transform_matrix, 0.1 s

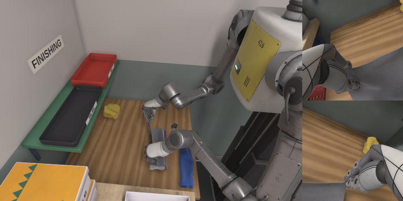R 470 -100 133, -5 16 -99, 96 -25 -8, 0, tips 18 46 135, 26 54 136, 6 51 135, -11 51 131. L 429 103 96, -4 -19 -98, -98 -17 7, 0, tips 17 -43 135, 27 -54 136, 6 -53 136, -11 -51 132. Base. Camera 437 574 885, 3 -75 -66, -100 -8 4
right matrix: 0.260 0.965 -0.045 0.470 0.956 -0.250 0.156 -0.100 0.139 -0.084 -0.987 0.133; gripper: 0.000; thumb: 0.018 0.046 0.135; index: 0.026 0.054 0.136; middle: 0.006 0.051 0.135; ring: -0.011 0.051 0.131
left matrix: 0.180 -0.983 -0.038 0.429 -0.967 -0.170 -0.188 0.103 0.178 0.071 -0.981 0.096; gripper: 0.000; thumb: 0.017 -0.043 0.135; index: 0.027 -0.054 0.136; middle: 0.006 -0.053 0.136; ring: -0.011 -0.051 0.132
base: 0.000 0.000 0.000

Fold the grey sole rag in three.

right matrix: 0.260 0.965 -0.042 0.474 0.955 -0.251 0.156 -0.100 0.140 -0.081 -0.987 0.130; thumb: 0.019 0.065 0.127; index: 0.022 0.042 0.130; middle: 0.006 0.047 0.132
left matrix: 0.180 -0.983 -0.036 0.432 -0.967 -0.171 -0.188 0.103 0.179 0.069 -0.981 0.095; thumb: 0.020 -0.065 0.127; index: 0.022 -0.042 0.131; middle: 0.006 -0.047 0.133
